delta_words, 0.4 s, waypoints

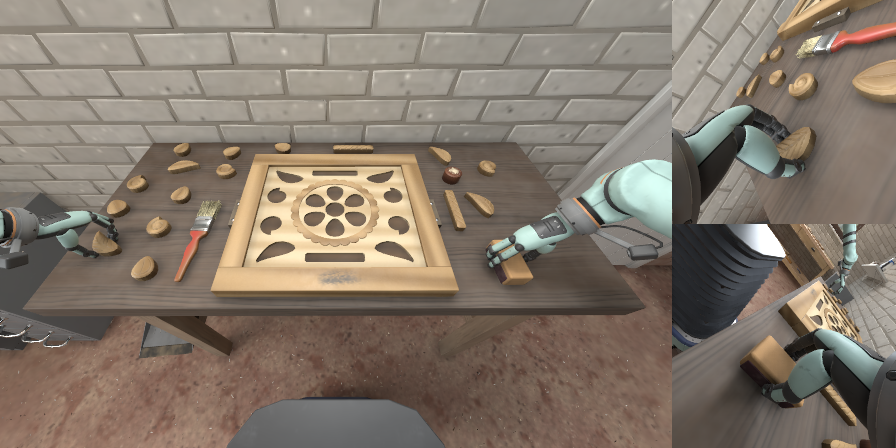R 348 429 242, 0 100 0, -100 0 -7, 45, tips 14 14 104, 17 75 107, 3 67 105. L -496 435 285, 1 100 -1, -32 0 -95, 31, tips 13 -15 105, 18 -58 105, 4 -60 105. Base. Head 0 40. Camera 451, 0 79 61, 100 0 0

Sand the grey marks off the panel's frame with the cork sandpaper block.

R left 2 up 16 near 1 close 15t499510498i500499500m501489498 L right 1 up 16 close 16t501485497i500509497m500506498 B500500500
